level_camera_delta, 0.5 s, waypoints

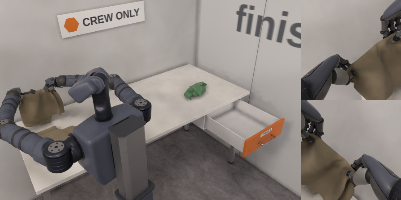R -701 817 1533, -34 88 32, -64 -47 61, 0, tips 26 50 119, 18 65 126, 4 57 124, -13 54 122, -27 55 109. L -854 818 1426, -21 88 42, 40 47 -79, 0, tips 24 -50 120, 22 -66 127, 3 -55 124, -13 -53 121, -28 -54 109. Base. Camera 1877, -2 51 86, 100 4 0

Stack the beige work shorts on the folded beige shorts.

R601564354500500500500t496526483i501470488m501491496r500500500l500500500 L600562353500500500500t498471481i497533486m501508496l500500500
